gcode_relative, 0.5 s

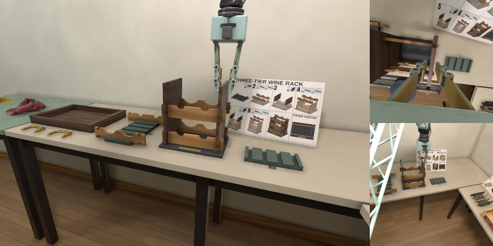R 854 -416 262, 0 0 -100, 1 -100 0, 31. Base. Camera 80 -531 377, 89 32 -33, 34 -94 1

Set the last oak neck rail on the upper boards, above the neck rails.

G91 G1 X0.6 Y1.4 Z33.8 A0.0 B0.0 C-0.7 S32.1
